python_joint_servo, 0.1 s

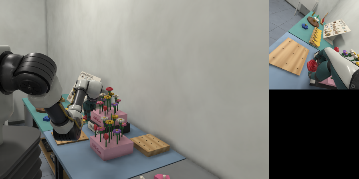R joints 36 5 85 20 -85 -22, 606 -222 132, 1 0 -100, 91 41 1, 25, tips 15 18 124, 15 72 125, 7 44 65, -10 41 58, -22 41 53. Torso joints 362. Base. Camera -632 -452 587, 98 -3 -22, -2 -100 5
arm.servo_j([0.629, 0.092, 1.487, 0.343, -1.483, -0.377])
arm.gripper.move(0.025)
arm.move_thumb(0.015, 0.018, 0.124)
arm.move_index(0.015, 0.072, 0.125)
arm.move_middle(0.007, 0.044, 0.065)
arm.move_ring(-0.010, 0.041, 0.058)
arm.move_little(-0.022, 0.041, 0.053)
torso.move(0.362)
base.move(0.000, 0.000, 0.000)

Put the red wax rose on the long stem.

arm.servo_j([0.591, 0.209, 1.645, 0.468, -1.599, -0.331])
arm.gripper.move(0.010)
arm.move_thumb(0.016, 0.026, 0.123)
arm.move_index(0.015, 0.065, 0.124)
arm.move_ring(-0.010, 0.041, 0.059)
arm.move_little(-0.021, 0.041, 0.053)
